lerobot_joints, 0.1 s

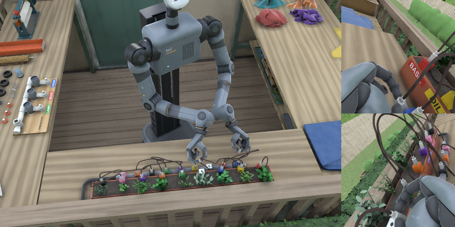R joints 16 1 -27 90 -49 -88 157, 627 -184 145, 88 -7 -47, -20 -96 -22, 0, tips 16 36 107, 25 57 109, 6 45 63, -14 43 56. L joints 17 18 -43 91 -25 -54 144, 647 50 70, 64 -58 -50, -56 -80 22, 0, tips 17 -35 107, 25 -58 109, 6 -45 63, -14 -43 56. Torso joints 735. Base. Camera 1157 -604 1412, -54 28 -80, 49 87 -3
{"right_j1.pos": 15.7, "right_j2.pos": 1.5, "right_j3.pos": -27.3, "right_j4.pos": 90.5, "right_j5.pos": -49.1, "right_j6.pos": -88.2, "right_j7.pos": 156.6, "right_grip.pos": 0, "right_thumb_x.pos": 16.0, "right_thumb_y.pos": 35.7, "right_thumb_z.pos": 106.7, "right_index_x.pos": 24.8, "right_index_y.pos": 57.1, "right_index_z.pos": 109.1, "right_middle_x.pos": 5.6, "right_middle_y.pos": 44.8, "right_middle_z.pos": 62.9, "right_ring_x.pos": -13.6, "right_ring_y.pos": 43.1, "right_ring_z.pos": 55.7, "left_j1.pos": 16.6, "left_j2.pos": 17.8, "left_j3.pos": -42.8, "left_j4.pos": 90.5, "left_j5.pos": -24.8, "left_j6.pos": -54.4, "left_j7.pos": 144.3, "left_grip.pos": 0, "left_thumb_x.pos": 16.9, "left_thumb_y.pos": -35.3, "left_thumb_z.pos": 107.1, "left_index_x.pos": 24.9, "left_index_y.pos": -57.8, "left_index_z.pos": 109.3, "left_middle_x.pos": 5.6, "left_middle_y.pos": -45.0, "left_middle_z.pos": 62.5, "left_ring_x.pos": -13.6, "left_ring_y.pos": -43.0, "left_ring_z.pos": 55.6, "t1.pos": 734.8, "forward.pos": 0.0, "left.pos": 0.0, "turn_left.pos": 0.0}

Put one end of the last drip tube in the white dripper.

{"right_j1.pos": 16.5, "right_j2.pos": 1.7, "right_j3.pos": -26.8, "right_j4.pos": 89.1, "right_j5.pos": -49.1, "right_j6.pos": -86.6, "right_j7.pos": 158.2, "right_grip.pos": 0, "right_thumb_x.pos": 18.7, "right_thumb_y.pos": 42.6, "right_thumb_z.pos": 103.9, "right_index_x.pos": 23.8, "right_index_y.pos": 48.4, "right_index_z.pos": 103.5, "right_middle_x.pos": 5.6, "right_middle_y.pos": 44.8, "right_middle_z.pos": 62.8, "right_ring_x.pos": -13.6, "right_ring_y.pos": 43.1, "right_ring_z.pos": 55.6, "left_j1.pos": 16.6, "left_j2.pos": 17.8, "left_j3.pos": -42.8, "left_j4.pos": 90.5, "left_j5.pos": -24.8, "left_j6.pos": -54.4, "left_j7.pos": 144.3, "left_grip.pos": 0, "left_thumb_x.pos": 19.5, "left_thumb_y.pos": -43.1, "left_thumb_z.pos": 104.0, "left_index_x.pos": 23.9, "left_index_y.pos": -48.3, "left_index_z.pos": 103.4, "left_middle_x.pos": 5.6, "left_middle_y.pos": -45.0, "left_middle_z.pos": 62.4, "left_ring_x.pos": -13.6, "left_ring_y.pos": -43.0, "left_ring_z.pos": 55.5, "t1.pos": 734.8, "forward.pos": 0.0, "left.pos": 0.0, "turn_left.pos": 0.0}
